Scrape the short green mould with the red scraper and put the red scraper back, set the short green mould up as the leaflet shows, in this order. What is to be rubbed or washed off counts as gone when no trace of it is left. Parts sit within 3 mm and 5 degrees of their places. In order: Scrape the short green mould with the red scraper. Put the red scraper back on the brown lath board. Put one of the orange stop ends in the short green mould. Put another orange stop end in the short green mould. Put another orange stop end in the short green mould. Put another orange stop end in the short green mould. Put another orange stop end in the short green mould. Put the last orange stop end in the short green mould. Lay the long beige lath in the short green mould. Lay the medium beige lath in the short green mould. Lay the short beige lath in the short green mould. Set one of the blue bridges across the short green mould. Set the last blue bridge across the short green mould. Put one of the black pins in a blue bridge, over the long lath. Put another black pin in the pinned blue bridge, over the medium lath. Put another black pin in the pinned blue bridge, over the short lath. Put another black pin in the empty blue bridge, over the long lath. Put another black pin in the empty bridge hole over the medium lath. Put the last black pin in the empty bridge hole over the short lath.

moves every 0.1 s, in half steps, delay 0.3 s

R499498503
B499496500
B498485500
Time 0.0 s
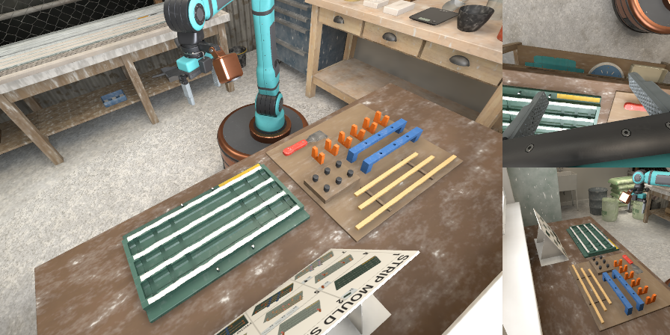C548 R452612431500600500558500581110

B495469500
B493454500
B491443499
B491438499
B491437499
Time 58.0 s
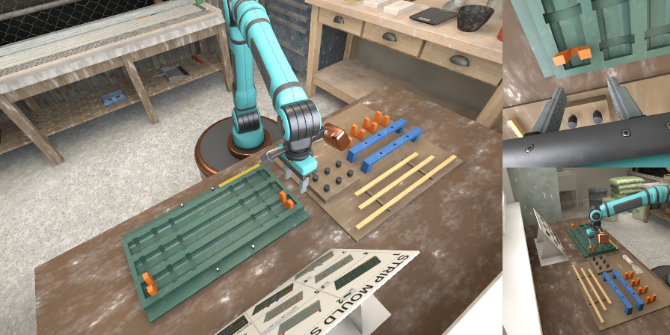C548 R523654373500600500446500584057

R605504622
R605504624499504498500
R607504623
R607502623
R607502623502502499500
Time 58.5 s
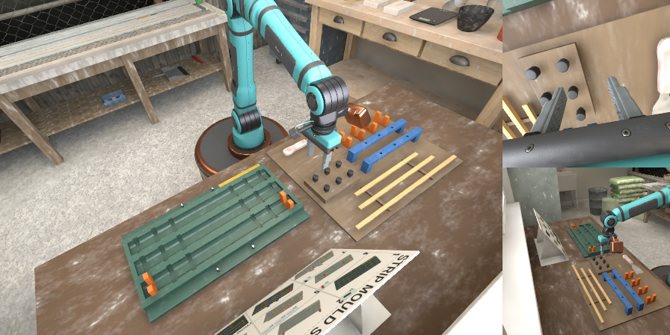C548 R541654393500600500447500585057

R605502622502502499500
R597504612
R584502598
R561500572501502497500
R537498543
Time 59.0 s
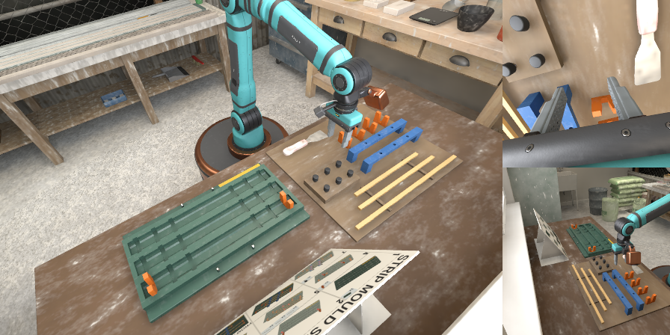C548 R563655418499600500449500586057

R517500521
hold
hold
hold
hold
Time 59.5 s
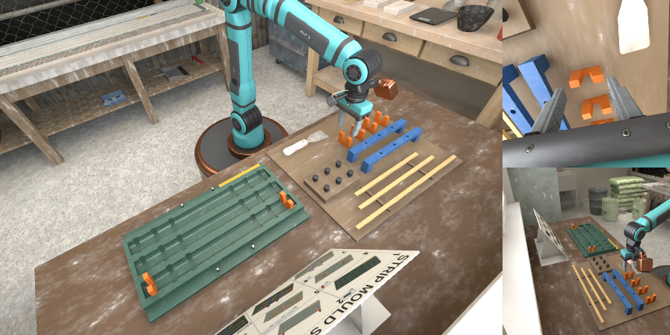C548 R571656427500600500450500586057

R498516501500500500505
R498534501
R498548501
R499548503
R499534503
hold
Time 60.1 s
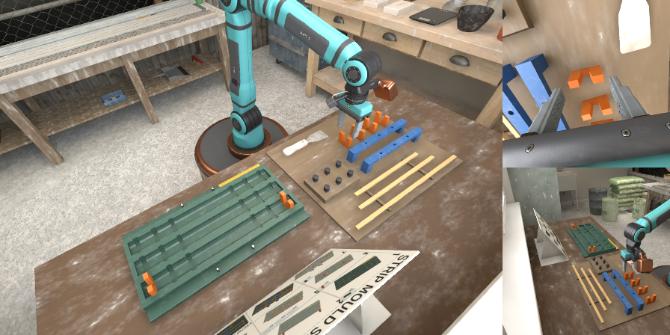C548 R571659428500600500450500586062

hold
hold
hold
R498498501500500500460
R498498501500500500460
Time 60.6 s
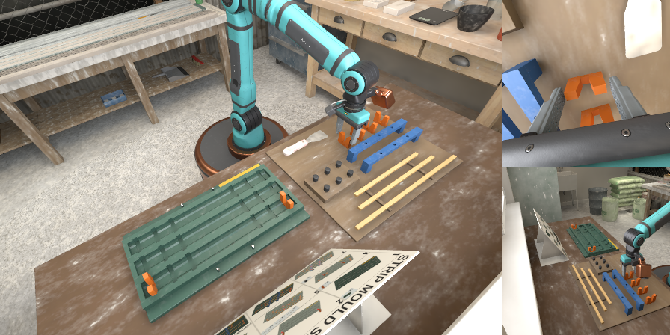C548 R571664428500600500450500586062

R498498501500500500460
R501498502500500500490
R501498502500500500490
R501498502498500501490
R499494503
R498480501
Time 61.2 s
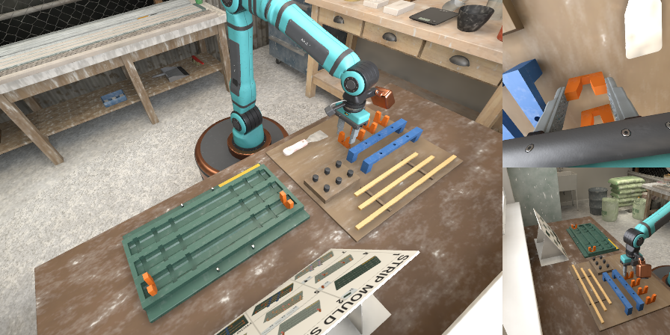C548 R571664428500600500450500586051

R496462500
R480438488
R460426475
R429434453500498500500
R402452433
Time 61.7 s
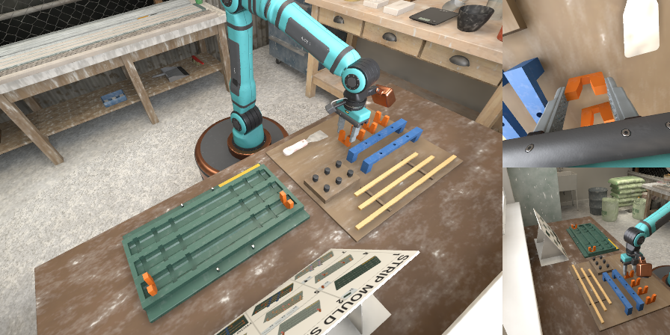C548 R571662427500600500450500586051

R384476419
R374488412
R372494411
R369496410501498502500
R369498410
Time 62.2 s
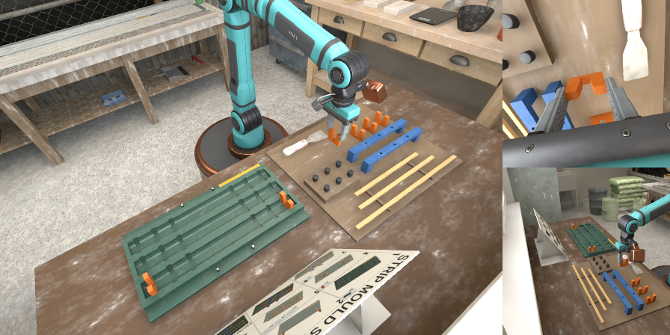C548 R553652415501600500449500586051

R369498410
R369500410
R369500410
R369498410498498501500
R369498410
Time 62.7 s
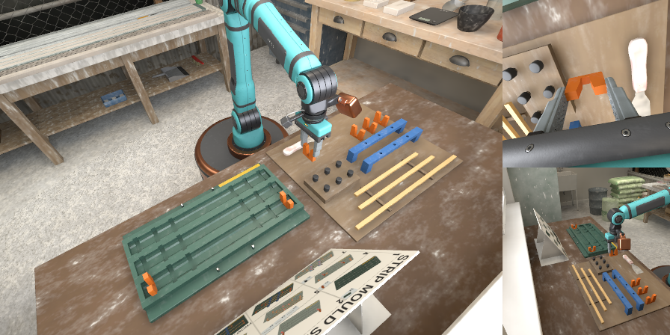C548 R532652399501600501448500585051

R369498410
R369498410
R371498409
R371498409499498503500
R372498411
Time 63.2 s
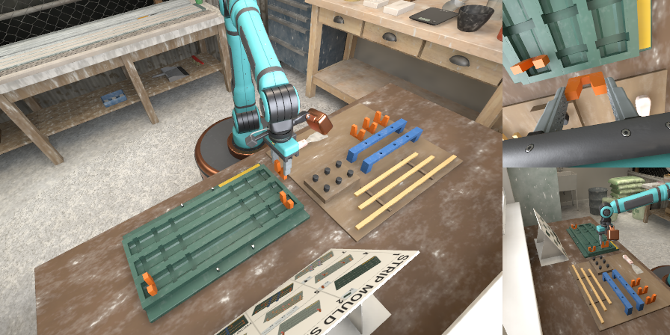C548 R505652380501600501447500585051

R370498412
R370500412
R369500410
R369500410
R371498409498498501500
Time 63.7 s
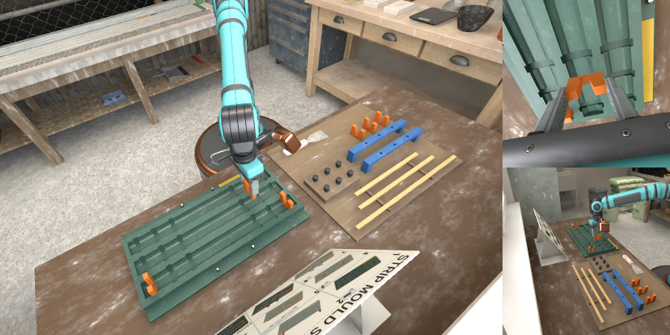C548 R480652363501600501446500584051

R372498411
R372498411
R373502413499498503500
R378508415
R399520431
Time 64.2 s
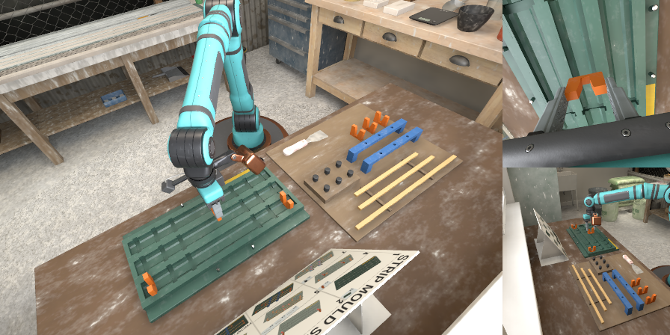C548 R456652345501600500446500584051

R424530449
R454526471
R478516487
hold
hold
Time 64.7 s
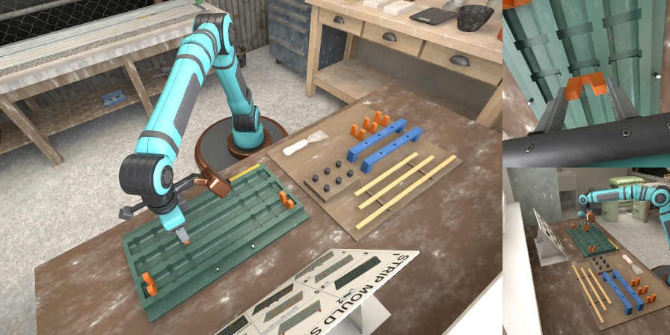C548 R438655332500600500445500584051

hold
R498506501
R498512501
R499522503
R499526503
R499528503
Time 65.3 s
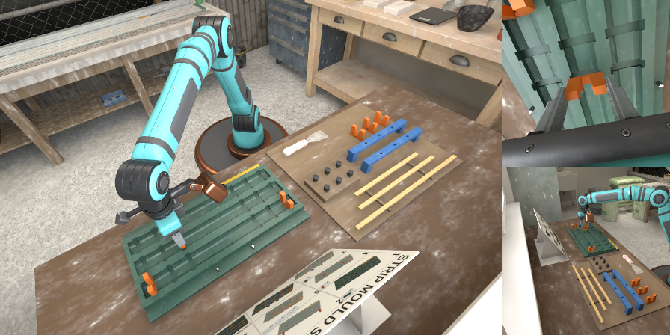C548 R437657331500600500445500584051

R499528503499500498500
R499518503
hold
R499500503500500500500
hold
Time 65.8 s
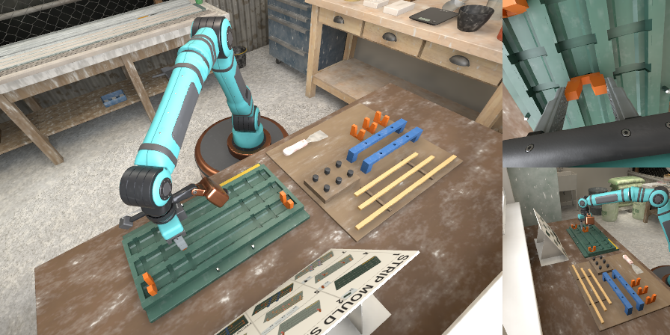C548 R437663331500600500445500584051

hold
R499500503500500500510
R499500503500500500506
R499496503
R501480502
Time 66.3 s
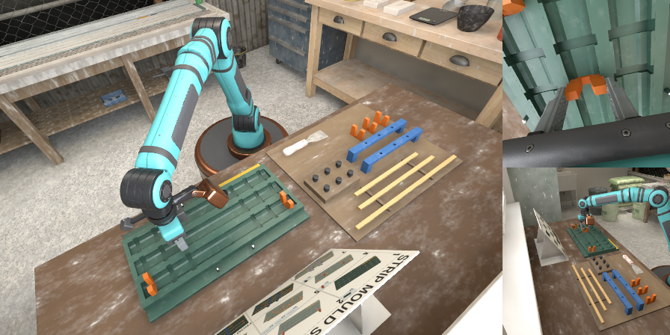C548 R436663331501600500445500584061

R504462505
R525444518
R549436536
R580446561
R604462577498498501500
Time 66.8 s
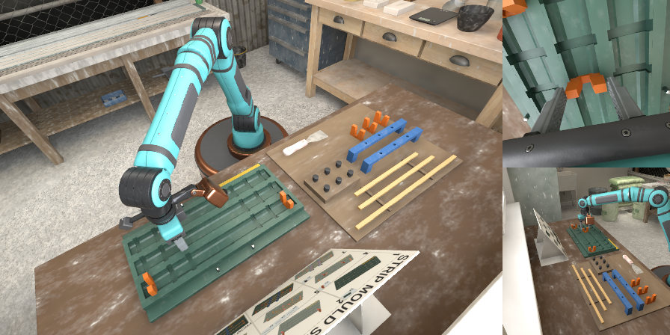C548 R437660332501600501445500584057

R619480588
R624492590
R627496591
R628500593
R628500593501498497500
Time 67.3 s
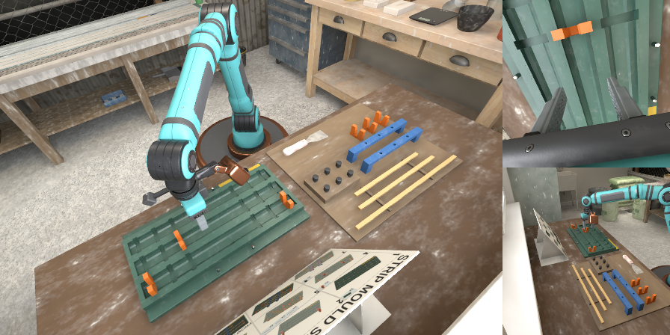C548 R455653345500600500445500583057

R626500594
R626500594
R628498593500498500500
R628500593
R628498593
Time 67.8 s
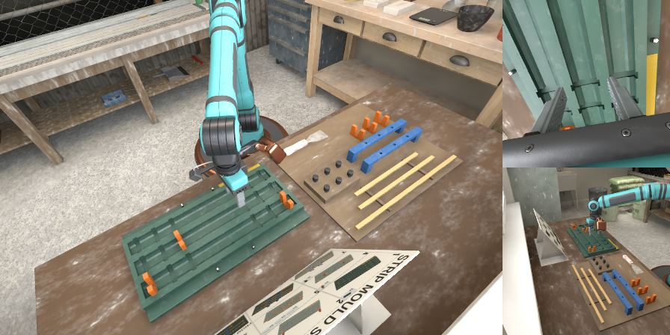C548 R480654362500600500444500583057

R628500593
R628500593501498497500
R628500593
R627498591
R627498591
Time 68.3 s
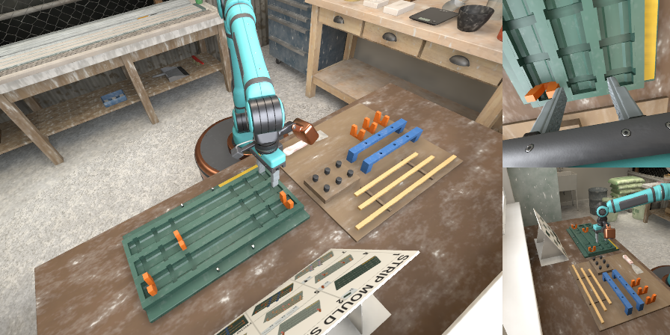C548 R502654378499600500443500582057

R628500593
R628500593499498498500
R628500593
R628500593
R628498593502498499500
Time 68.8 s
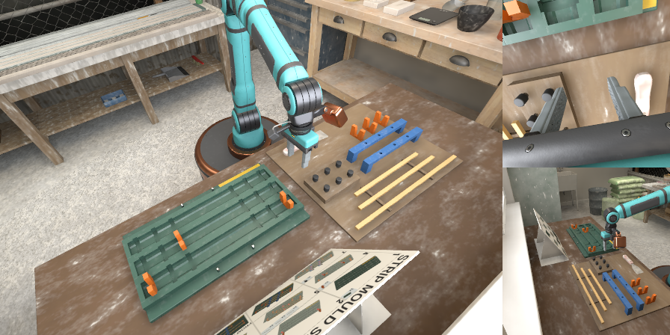C548 R528655397500600500443500582057

R630498593502498499500
R630500593
R629500591
R627500591501498497500
R627500591
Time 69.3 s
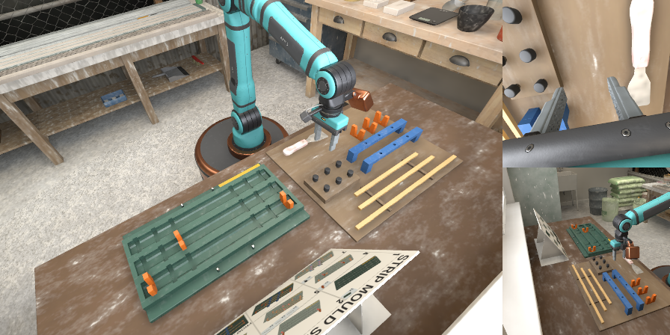C548 R553655414499600500442500581057

R624500588
R612500580
R593500566
R561498545
R534498525
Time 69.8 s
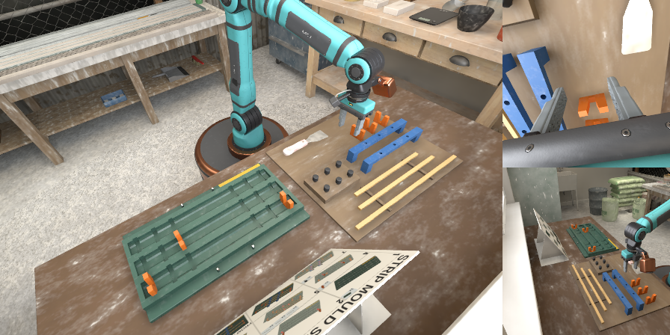C548 R576656431499600500441500581057

hold
R503498503500498500500
hold
hold
R500516500500500500505
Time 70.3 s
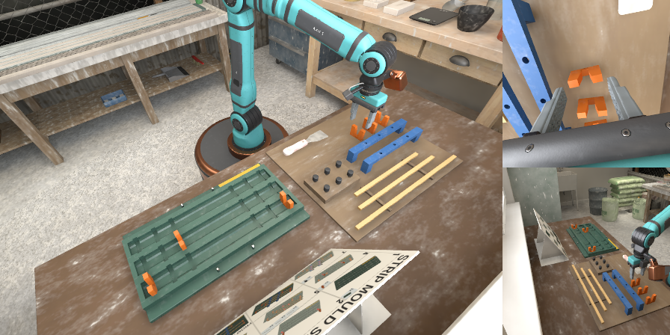C548 R584656437500600500441500581057

R499534498
R499548498
R498550501
R498534501
hold
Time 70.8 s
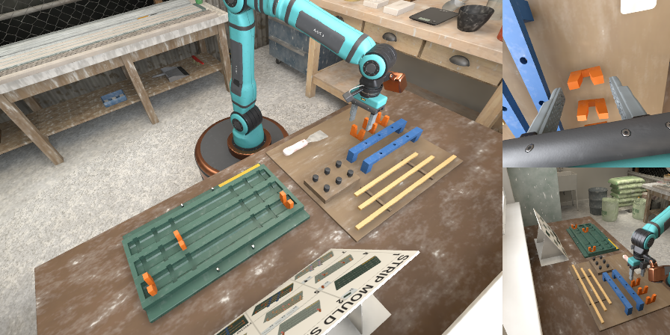C548 R584660436500600500441500580062

R498504501
hold
hold
hold
hold
R498498501
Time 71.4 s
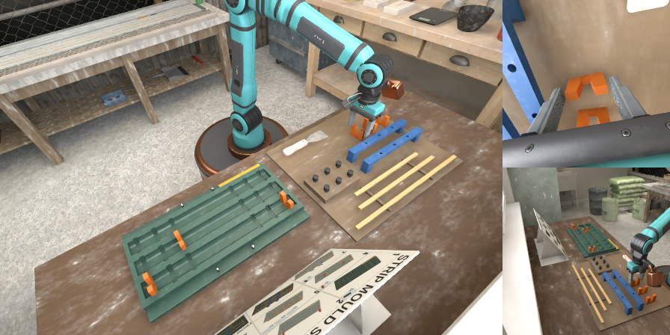C548 R584664436500600500441500580062

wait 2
R498498501499500498460
R498498501499500498460
R498498501500500500460
R499498503500500500490
R499498503500500500490
R499498503500500500490
R498488501
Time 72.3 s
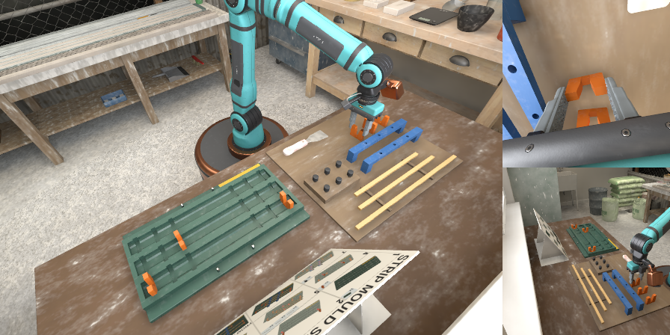C548 R584664436500600500441500580051

R498474501
R491452495
R476430484
R449428464
R421442443
R397464425500502500500
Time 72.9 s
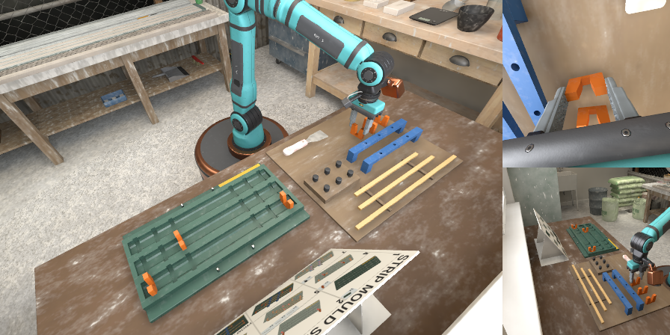C548 R584661436500600500441500580051

R384482415
R378492411
R376496410499502503500
R376498410499504503500
R376498410
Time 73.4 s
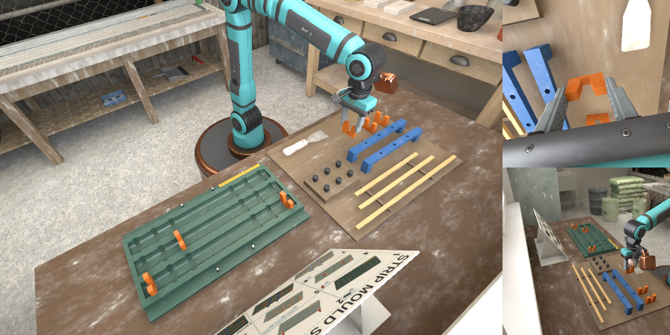C548 R568652424501600501441500581051

R376500410
R376500410
R376500410498502501500
R376498410
R376498410499504503500
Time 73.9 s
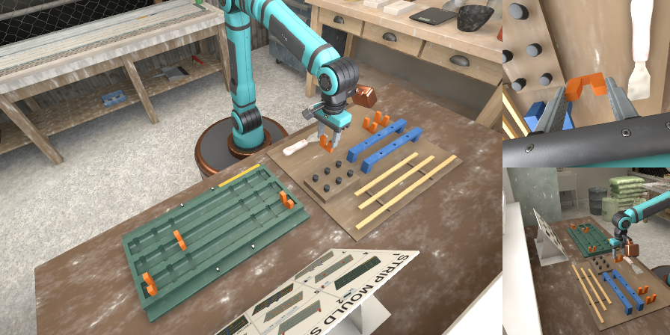C548 R545652406501600501442500582051

R376498410
R376502412499504503500
R379506413
R393514422
R415528439
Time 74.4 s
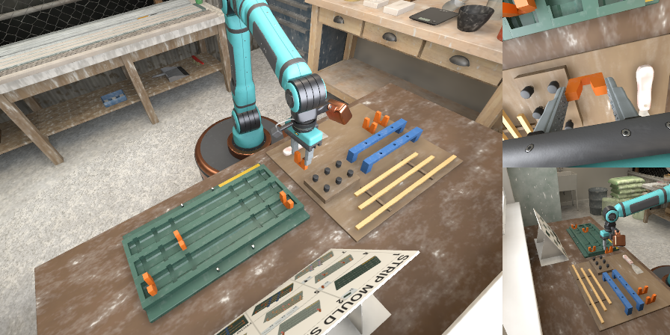C548 R521652389500600501444500583051

R442528458
R468522478
hold
hold
hold
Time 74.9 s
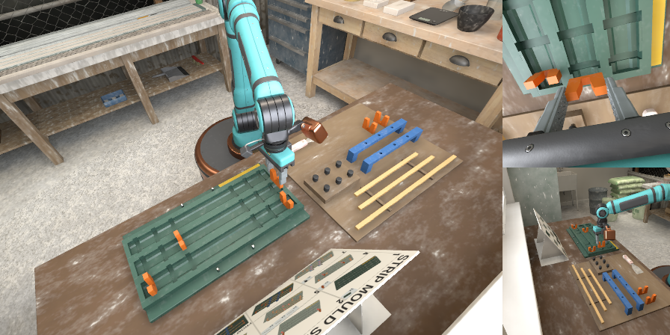C548 R505655376500600500445500583051

hold
R499506503
R500514504500502500500
R500522504
R501524504
R501526502
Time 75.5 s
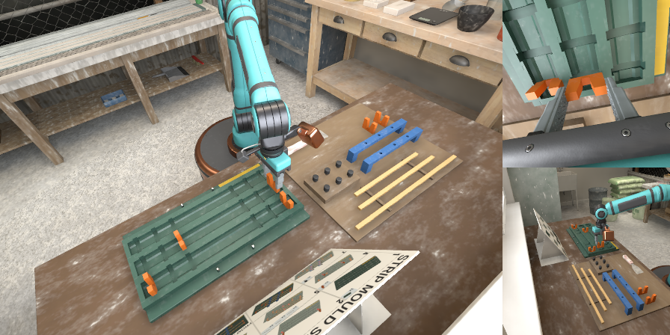C548 R503657375500600500445500583051

R499528503
R499520503
hold
hold
hold
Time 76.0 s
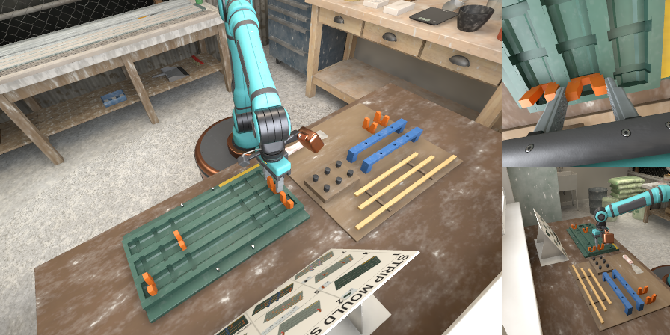C548 R503662375500600500445500584051

R499500503500500500510
R499500503500500500506
hold
hold
R501488502
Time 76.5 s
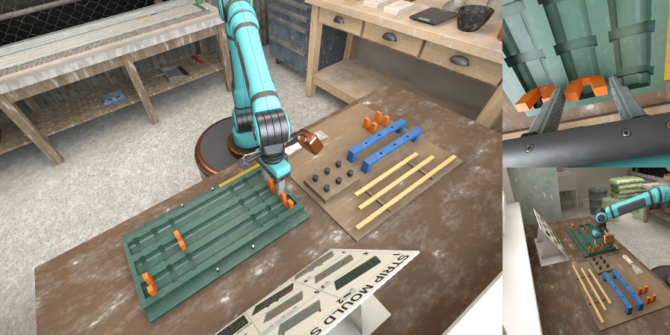C548 R503664375500600500445500584060

R501472502
R513454510
R532440526
R560442547
R587454567
R605472581
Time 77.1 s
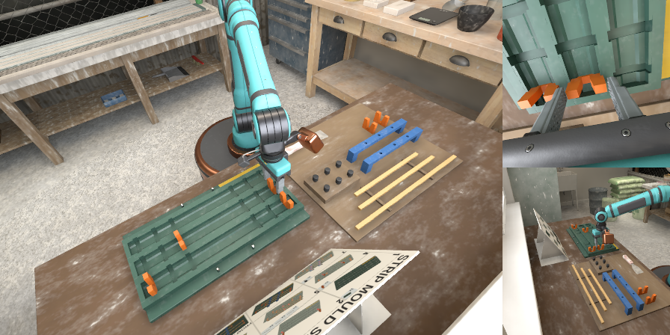C548 R504660375500600500445500584057

R617488589499502498500
R621496592
R621500594
R623502593500502500500
R624502595
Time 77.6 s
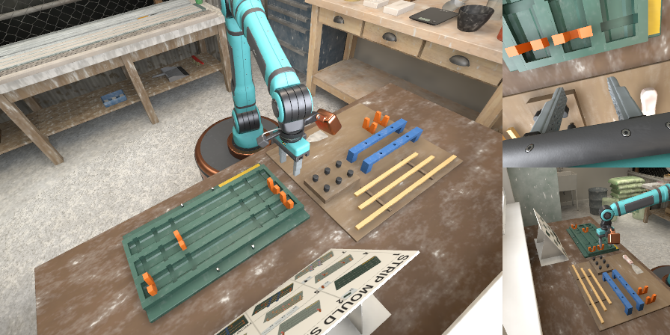C548 R521653388500600500446500584057

R623502593
R623502593501502497500
R621502594501502497500
R624502595
R624502595
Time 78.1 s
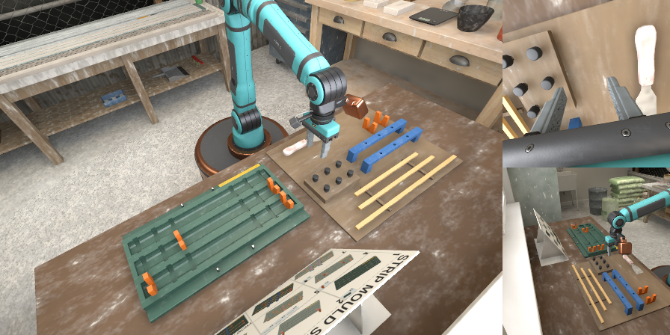C548 R544654406499600500447500585057

R623502593499502498500
R623502593
R623502593
R623502591501502497500
R620502590
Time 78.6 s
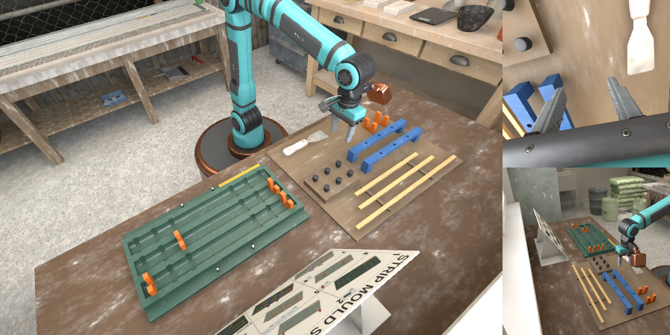C548 R568655423499600500448500585057

R611502583
R596502574
R572500555
R544498534
hold
